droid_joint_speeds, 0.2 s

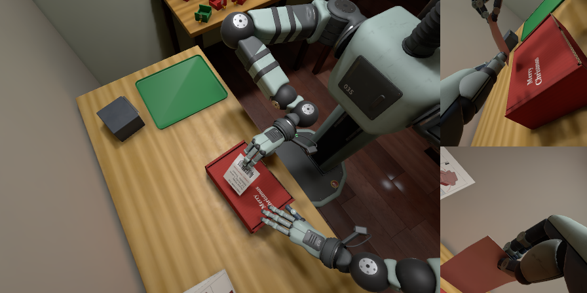R joints 98 23 68 129 -16 97 -86, 501 10 194, 73 9 -67, 67 7 74, 0, tips 12 34 104, 19 42 105, 6 43 105, -8 36 47. L joints 141 51 11 113 -9 -22 -88, 479 198 106, 15 -26 -95, -43 85 -30, 25, tips 47 -87 62, 23 -121 81, 4 -129 85, -15 -122 82. Torso joints 680. Base. Camera 644 144 759, -17 -35 -92, -87 49 -3

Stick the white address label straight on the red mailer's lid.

[0.00, -0.18, -0.13, -0.13, 0.02, 0.20, 0.24, 1.00, 0.000, 0.000, 0.000, 0.000, 0.000, 0.000, 0.000, 0.000, 0.000, 0.000, 0.000, 0.000, 0.00, 0.00, 0.00, -0.01, 0.00, -0.01, 0.00, 0.69, 0.000, 0.000, 0.000, 0.000, 0.000, 0.000, 0.000, 0.000, 0.000, 0.000, 0.000, 0.000, 0.000, 0.000, 0.000, 0.00]
